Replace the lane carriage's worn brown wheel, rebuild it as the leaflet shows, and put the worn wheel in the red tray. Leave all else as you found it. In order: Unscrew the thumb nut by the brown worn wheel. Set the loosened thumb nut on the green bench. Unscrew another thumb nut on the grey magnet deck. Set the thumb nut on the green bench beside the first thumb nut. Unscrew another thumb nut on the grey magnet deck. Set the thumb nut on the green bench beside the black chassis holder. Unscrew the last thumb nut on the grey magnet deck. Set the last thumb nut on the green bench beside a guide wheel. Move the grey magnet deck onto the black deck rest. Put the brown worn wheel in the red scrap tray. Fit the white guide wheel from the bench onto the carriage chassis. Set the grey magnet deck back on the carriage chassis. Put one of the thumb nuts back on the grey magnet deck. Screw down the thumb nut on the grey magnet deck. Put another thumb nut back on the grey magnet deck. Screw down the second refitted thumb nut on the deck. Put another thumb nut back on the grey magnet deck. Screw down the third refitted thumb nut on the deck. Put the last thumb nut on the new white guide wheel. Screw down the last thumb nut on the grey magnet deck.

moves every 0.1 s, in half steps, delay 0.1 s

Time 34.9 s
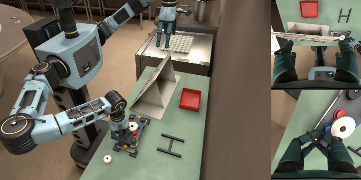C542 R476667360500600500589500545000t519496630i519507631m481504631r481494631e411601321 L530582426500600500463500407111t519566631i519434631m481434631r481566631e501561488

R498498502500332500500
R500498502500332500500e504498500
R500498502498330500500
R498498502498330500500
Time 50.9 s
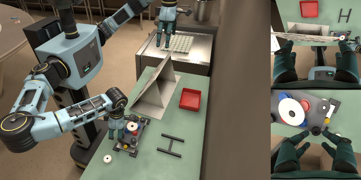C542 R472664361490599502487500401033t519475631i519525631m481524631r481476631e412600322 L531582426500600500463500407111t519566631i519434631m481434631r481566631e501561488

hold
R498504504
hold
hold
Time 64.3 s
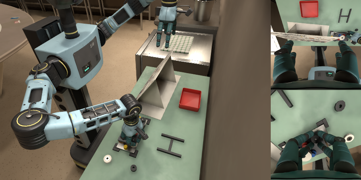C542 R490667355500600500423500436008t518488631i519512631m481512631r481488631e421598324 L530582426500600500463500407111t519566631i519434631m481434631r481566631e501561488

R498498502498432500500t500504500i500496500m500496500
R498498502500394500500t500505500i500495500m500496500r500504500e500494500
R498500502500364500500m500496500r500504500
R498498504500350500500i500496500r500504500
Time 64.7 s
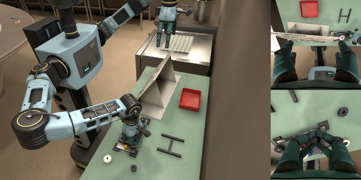C542 R490667355500600500450499413000t518493631i519508631m481507631r481492631e422598324 L531582426500600500463500407111t519566631i519434631m481434631r481566631e501561488

R498500504500346500500t500503498i500493497m500495497r500506497
R498500502500344500500t500507496i500486493m500488494r500513494
R498500502500342500500t500511494i500480489m500482490r500518490e500500500
R498498502500342500500i500481489
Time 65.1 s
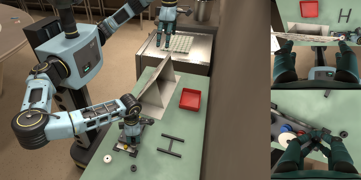C542 R490667355500600500529500404000t519495630i519507631m481506630r481494631e421599324 L531582426500600500463500407111t519566631i519434631m481434631r481566631e501561488

R498498502500342500500t500511494m500482490
R500498502500342500500i500481490e506498502
R500498502500342500500
R500498502500342500500t500510495
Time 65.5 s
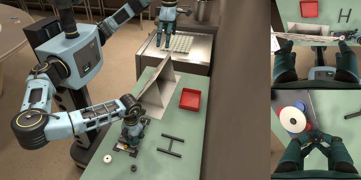C542 R490667355500600500590500457000t519496630i519506631m481505630r481494630e421598324 L531582426500600500463500407111t519566631i519434631m481434631r481566631e501561488

R498498502500342500500
R498498502498342500500e504496502
R498498502498342500500
R498498502498342500500
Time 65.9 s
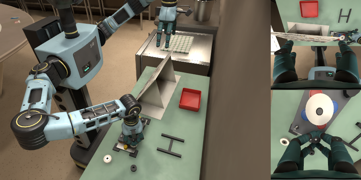C542 R490667355501600500592500538000t519496630i519506631m481505630r481494630e421598324 L531582426500600500463500407111t519566631i519434631m481434631r481566631e501561488

R498498502500342502500
R498498502500342502500e508500502
R500498502500342502500
R498498502498342500500
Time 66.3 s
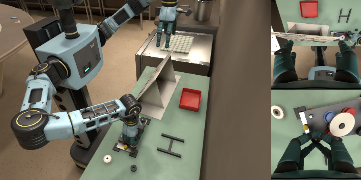C542 R490667355500600500534500594000t519496630i519506631m481505630r481494630e421598324 L531582426500600500463500407111t519566631i519434631m481434631r481566631e501561488

R498498502498342500500e506500502
R498498502500342500500
R498498502500342500500
R498498502500342500500e504494502
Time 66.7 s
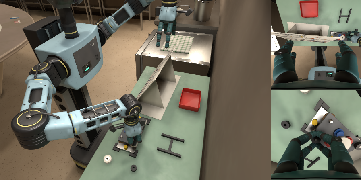C542 R490667355500600500453500588000t519496630i519506631m481505630r481494630e421598324 L531582426500600500463500407111t519566631i519434631m481434631r481566631e501561488

R498500502500342500500
R498500502500342500500
R500500502500342500500
R498498502500350500500
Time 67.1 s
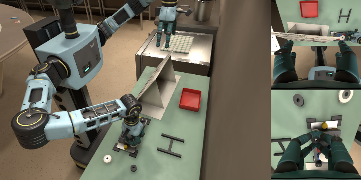C542 R490667355500600500403500524000t519496630i519506631m481505630r481494630e422598324 L531582426500600500463500407111t519566631i519434631m481434631r481566631e501561488

R498498502500388498500
hold
hold
R498500502498490500500t500509496i500484491m500486492r500515492
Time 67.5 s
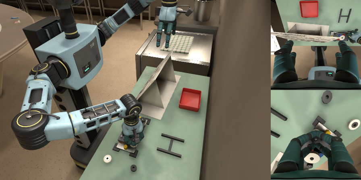C542 R490667355500600500405500468000t519496630i519506631m481505630r481494630e421599323 L531582426500600500463500407111t519566631i519434631m481434631r481566631e501561488

Rt500507497i500487493m500488494r500512494
hold
R500500502500502500500t500507497i500487494e506492502
R500500502500516500500t500503498i500491496m500493496r500508496
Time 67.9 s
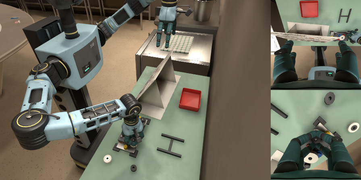C542 R490667355500600499406500465000t519495630i519507631m481505630r481494631e421599324 L530582426500600500463500407111t519566631i519434631m481434631r481566631e501561488

R500498502500536500500t500497500i500499499m500501499r500500499
R498500502500576500500t500493501i500505500m500506501r500495500
R498500502500614500500m500506501r500494501
R498498502500642498500i500505501e500500500
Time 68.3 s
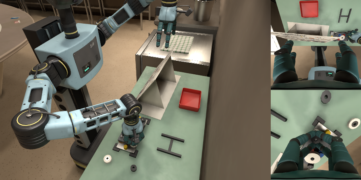C542 R490667355500600500401500488001t519491630i519508631m481508630r481492630e422598324 L530582426500600500463500407111t519566631i519434631m481434631r481566631e501561488

R498498502500656498500
R500498502500662500500
R500498502500664500500i500501500e506496502
R500498502500664500500
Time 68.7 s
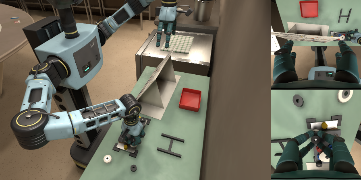C542 R490667355500600500423500563007t519488631i519512631m481512631r481488631e421598324 L530582426500600500463500407111t519566631i519434631m481434631r481566631e501561488

R498498502500666500500
R498498502500666500500
R498498502500666500500e500498500
R498500502500664500500
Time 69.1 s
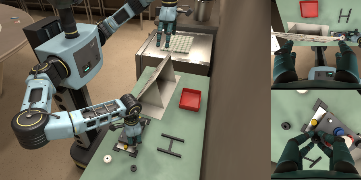C542 R490667355500600500499500600008t519488631i519512631m481512631r481488631e422598324 L531582426500600500463500407111t519566631i519434631m481434631r481566631e501561488

R500500502500664500500
R500498502500664498500
R500498502500666498500e502500500
R498498502500666498500
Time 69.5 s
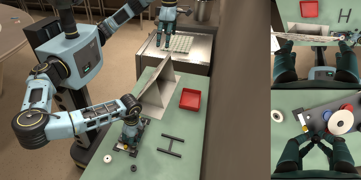C542 R490667355500600500576500565008t519488631i519512631m481512631r481488631e422598324 L531582426500600500463500407111t519566631i519434631m481434631r481566631e501561488

R498498502500666500500
R498500502500664500500e500496500
R498500502500664500500
R498498502500664498500
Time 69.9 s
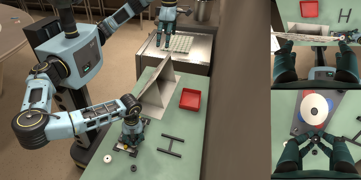C542 R490667355500600500599500484008t519488631i519512631m481512631r481488631e422598324 L530582426500600500463500407111t519566631i519434631m481434631r481566631e501561488

R498498502500664498500
R498498502500666498500e500498500
R498498502500666500500
R500498502500666500500
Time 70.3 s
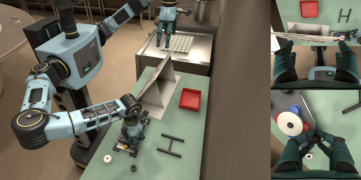C542 R490667355500600500551500414008t519488631i519512631m481512631r481488631e421598324 L530582426500600500463500407111t519566631i519434631m481434631r481566631e501561488

R500498502500664500500
R500500502500664498500e500498500
R498500502500656498500
R498498502500616500500
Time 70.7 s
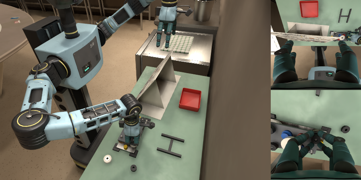C542 R490667355500600500467500406008t519488631i519512631m481512631r481488631e421598324 L531582426500600500463500407111t519566631i519434631m481434631r481566631e501561488

R498498502500570500500
hold
hold
hold
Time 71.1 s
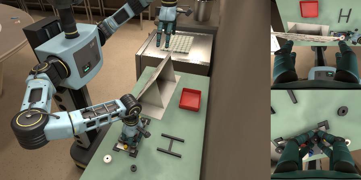C542 R490667354500600500433500426008t519488631i519512631m481512631r481488631e421598324 L530582426500600500463500407111t519566631i519434631m481434631r481566631e501561488

hold
R498498502500488500500t500505500i500495500m500495500r500505500
R498498502500470500500
R498498502500430500500t500505500i500495500m500495500r500506500
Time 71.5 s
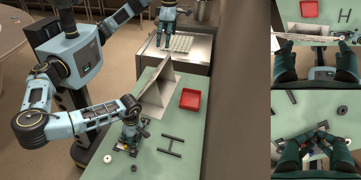C542 R490667354500600500434500425004t519490631i519511631m481510631r481489631e421598324 L530582426500600500463500407111t519566631i519434631m481434631r481566631e501561488

R500498502500390500500t500504500i500495500m500495500r500505500e506498502
R500498502500358500500t500505498i500492497m500493497r500508497
R500498502498342500500t500509496i500485493m500486493r500515493
R498500502500336500500t500512493i500480488m500481489r500520488e506498502
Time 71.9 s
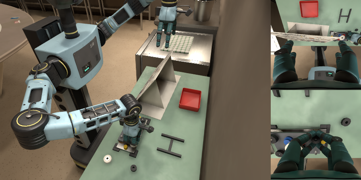C542 R490667355500600500484500401000t519494631i519507632m481506631r481493632e422598324 L530582426500600500463500407111t519566631i519434631m481434631r481566631e501561488

R498498502500334500500i500480489
R498498502500334500500r500520489
R498498502500334500500
R498498502500334500500e500500500
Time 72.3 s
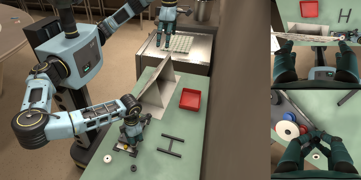C542 R490667355500600500565500424000t519496630i519506631m481505630r481494631e421598324 L531582426500600500463500407111t519566631i519434631m481434631r481566631e501561488

R498498502500334500500
R500498502500334500500
R500498502500334500500e506498502
R500498502500334500500
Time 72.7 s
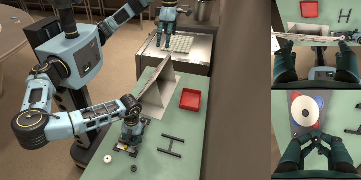C542 R490667355500600500600500502000t519496630i519506631m481505630r481494631e421599324 L531582426500600500463500407111t519566631i519434631m481434631r481566631e501561488

R498498502498334500500
R498498502498334500500e506500502
R498498502498334500500
R498498502500334500500
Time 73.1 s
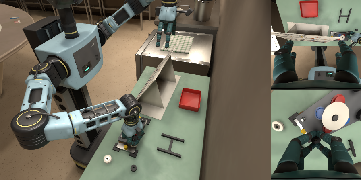C542 R490667355500600500563500578000t519496630i519506631m481505630r481494631e421598324 L531582426500600500463500407111t519566631i519434631m481434631r481566631e501561488

R498498502500334500500e504494502
R498498502500334500500
R500498502498334500500
R500498502498334500500
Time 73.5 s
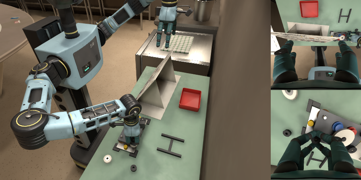C542 R490667355500600500480500598000t519496630i519506631m481505630r481494631e421598324 L531582426500600500463500407111t519566631i519434631m481434631r481566631e501561488

R498498502498334500500
R498498502498334500500e506500502
R498500502500334500500
R498500502500334500500
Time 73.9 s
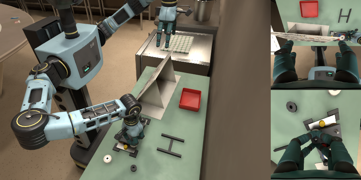C542 R490667355500600500412500547000t519496630i519506631m481505630r481494631e421598324 L530582426500600500463500407111t519566631i519434631m481434631r481566631e501561488

R498500502500342500500e506500502
R498498502500382500500
R500498502498430500500
hold
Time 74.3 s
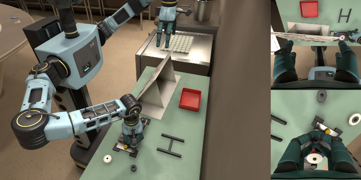C542 R490667355500600500404500473000t519496630i519506631m481505630r481494631e421598324 L530582426500600500463500407111t519566631i519434631m481434631r481566631e501561488

Rt499509496i500484491m500485492r500517491
R498500502500496500500t499507497i500486493m500488494r500514493
hold
Rt500508497
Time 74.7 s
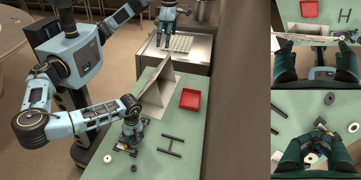C542 R490667355500600500406500465000t519495630i519506631m481505630r481494631e422598324 L530582426500600500463500407111t519566631i519434631m481434631r481566631e501561488

hold
R498498502500502500500
R500500502500516500500t500504497i500491495m500492496r500509495
R500500502500536500500t500498499i500499498m500501499r500501498
R500500502500576500500t500493501i500505500m500506501r500495500
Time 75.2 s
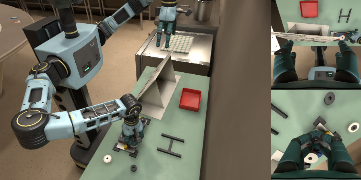C542 R490667355500600500405500468000t519495630i519506631m481505630r481494631e422598324 L530582426500600500463500407111t519566631i519434631m481434631r481566631e501561488

R498498502500614500500i500506500m500506500r500494500e500500500
R498498502500642500500i500505501m500505501r500495501
R498498502500656500500e500498500
R498498502500662500500
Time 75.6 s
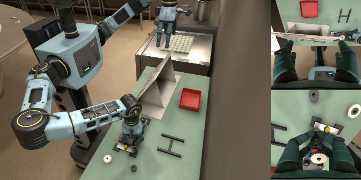C542 R490667355500600500403500525007t519489631i519511631m481511631r481489631e421598324 L531582426500600500463500407111t519566631i519434631m481434631r481566631e501561488

R498498502500664500500e506498502
R500498502500666500500
R500498502500666500500
R500500502500666500500e506500502
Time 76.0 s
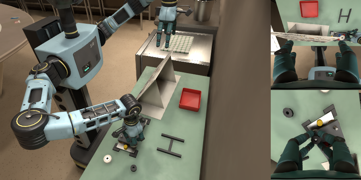C542 R490667355500600500456500590008t519488631i519512631m481512631r481488631e421598324 L530582426500600500463500407111t519566631i519434631m481434631r481566631e501561488

R498500502500664500500
R498500502500664500500
R498498502500664500500e504494502
R498498502500666500500
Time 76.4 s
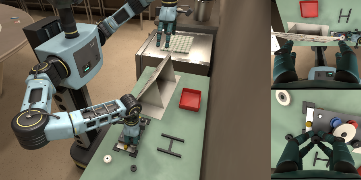C542 R490667355500600500541500591008t519488631i519512631m481512631r481488631e421598324 L531582426500600500463500407111t519566631i519434631m481434631r481566631e501561488

R498498502500666500500
R500498502500666500500
R500498502500664500500
R500498502500664500500e502500500
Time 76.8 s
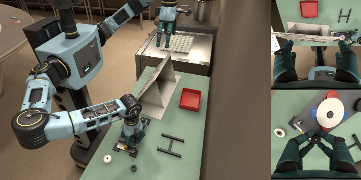C542 R490667355500600500596500527008t519488631i519512631m481512631r481488631e422598324 L530582426500600500463500407111t519566631i519434631m481434631r481566631e501561488

R498498502500664498500
R498498502500664498500
R498500502500666498500e504496502
R498500502500666500500
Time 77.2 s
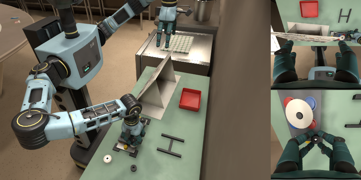C542 R490667355500600500583500444008t519488631i519512631m481512631r481488631e421598324 L530582426500600500463500407111t519566631i519434631m481434631r481566631e501561488

R498498502500666500500
R498498502500664500500
R498498502500664500500e500496500
R498498502500664500500
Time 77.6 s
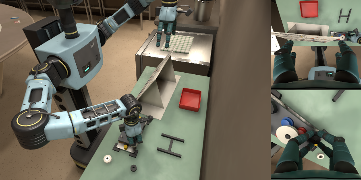C542 R490667355500600500510500401008t519488631i519512631m481512631r481488631e421598324 L531582426500600500463500407111t519566631i519434631m481434631r481566631e501561488

R500498502500658500500
R500498502500618500500
hold
hold
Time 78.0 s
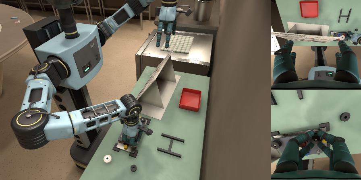C542 R490667354500600500438500421008t519488631i519512631m481512631r481488631e421598324 L530582426500600500463500407111t519566631i519434631m481434631r481566631e501561488

hold
hold
hold
R498500504498488500500t500506500i500495500m500495500r500505500
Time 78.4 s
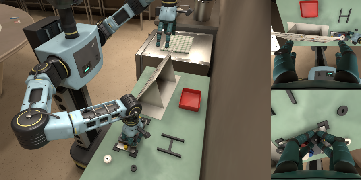C542 R490667354500600500432500426008t519488631i519512631m481512631r481488631e421598324 L530582426500600500463500407111t519566631i519434631m481434631r481566631e501561488

R498500504498470500500
R498500504498430500500t500506500i500495500m500494500r500506500
R498498502500390500500t500504500i500495500m500495500r500505500e500494500
R498498502500360500500t500506498i500492497m500492497r500508497
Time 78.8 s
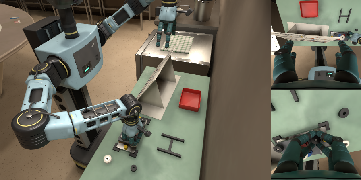C542 R490667355500600500449500414000t519494632i519508631m481507631r481492631e422598324 L530582426500600500463500407111t519566631i519434631m481434631r481566631e501561488

R498498502500344500500t500511494i500484492m500485492r500515492
R500498502500338500500t500514492i500479488m500480488r500521488
R500498502500334500500m500481489r500520489e500498500
R500498502500334500500
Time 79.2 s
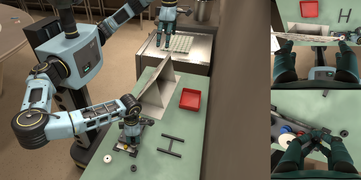C542 R490667355500600500526500404000t519496630i519507631m481505631r481494631e421598324 L531582426500600500463500407111t519566631i519434631m481434631r481566631e501561488

R500498502500334500500i500480489
R500498502500334500500
R500498502500334500500e506498502
R498498502498334500500
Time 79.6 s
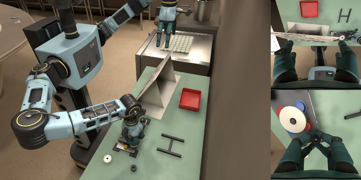C542 R490667355500600500591500459000t519497630i519507631m481505631r481494631e421598324 L530582426500600500463500407111t519566631i519434631m481434631r481566631e501561488

R498498502498334500500
R498498502498334500500t499512494
R500498502500334502500e506496502
R500498502500334502500
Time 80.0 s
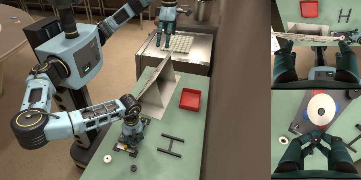C542 R490667355501600500590500544000t519497630i519507631m481505631r481494631e421598324 L531582426500600500463500407111t519566631i519434631m481434631r481566631e501561488

R500498502498334502500
R498498502498334500500
R498498502498334500500
R498498502500334500500e500496500
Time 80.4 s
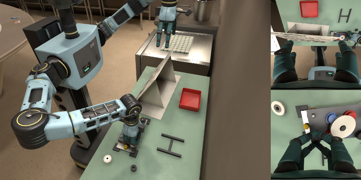C542 R490667355500600500524500597000t519496630i519507631m481505631r481494631e421598324 L530582426500600500463500407111t519566631i519434631m481434631r481566631e501561488

R498498502500334500500
R498498502500334500500
R498498502498334500500
R498498502498334500500e506500502
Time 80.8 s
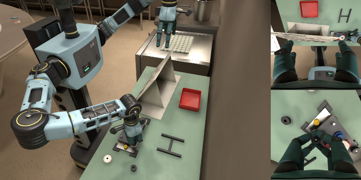C542 R490667355500600500441500580000t519496630i519507631m481505631r481494631e421598324 L531582426500600500463500407111t519566631i519434631m481434631r481566631e501561488

R498498502498334500500
R498498502498334500500
R498498502500342500500
R498498502500382500500e506500502
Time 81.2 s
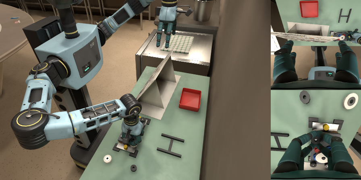C542 R490667355500600500400500506000t519496631i519507631m481505631r481494631e421598324 L531582426500600500463500407111t519566631i519434631m481434631r481566631e501561488

R498498502500430500500
R500498502500468500500
hold
hold
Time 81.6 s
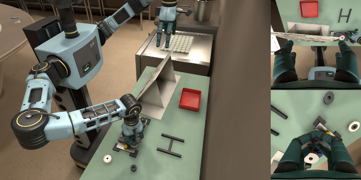C542 R490667355500600500406500466000t519496630i519507631m481505631r481494631e421598324 L531582426500600500463500407111t519566631i519434631m481434631r481566631e501561488

hold
hold
R498498502500516500500m500482490
R498498502500536500500t500507496i500486493m500488494r500514493
R498500502500578500500t500498499i500497497m500499498r500503497
